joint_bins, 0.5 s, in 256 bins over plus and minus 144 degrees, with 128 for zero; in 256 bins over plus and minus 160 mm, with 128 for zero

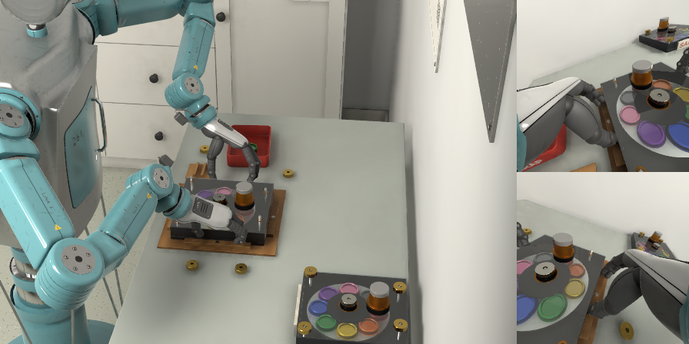R joints 62 49 -81 132 22 -70 102, 439 -97 40, 4 42 -91, 99 -12 -1, 65, tips 10 8 124, 20 88 125, 6 88 125. L joints 100 44 -123 132 19 -60 130, 438 100 40, 4 -41 -91, -99 -11 1, 67, tips 9 -7 124, 21 -89 125, 6 -89 125. Torso joints 269. Base. Camera 690 -1465 1150, -10 82 -57, 99 12 -1

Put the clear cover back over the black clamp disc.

128 132 129 129 130 130 126 196 128 125 128 128 131 128 128 130 128 129 132 127 129 128 130 126 196 128 131 128 128 126 128 128 126 128 128 128 128 128
